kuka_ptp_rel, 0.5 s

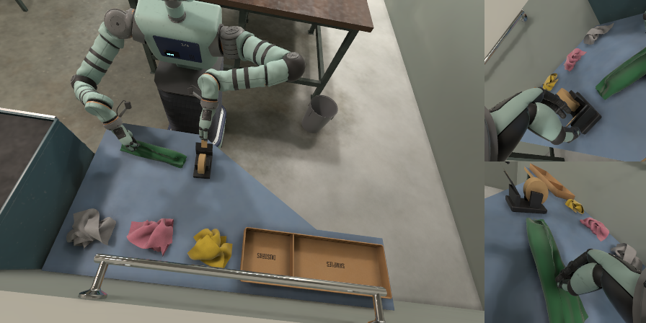R joints 55 42 -25 110 89 -100 59, 542 -105 32, -20 18 -96, 86 50 -9, 0, tips 11 38 103, 18 42 105, 3 42 104. L joints 113 79 -89 138 85 -90 121, 490 175 121, 4 0 -100, -100 -5 -4, 27, tips 13 -20 104, 18 -59 105, 3 -60 105. Torso joints 119. Base. Camera 961 297 875, -44 5 -90, -12 99 11

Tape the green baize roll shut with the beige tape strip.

R: GRIP(0.2)
L: PTP_REL {A1 -0.68, A2 -0.30, A3 -0.19, A4 -0.18, A5 -0.96, A6 0.23, A7 0.17}
L: GRIP(25.1)
L: SET_thumb({thumb_x -0.2, thumb_y -2.1, thumb_z 0.0})
L: SET_index({index_x 0.0, index_y 2.0, index_z 0.0})
L: SET_middle({middle_x 0.3, middle_y 2.7, middle_z -0.1})
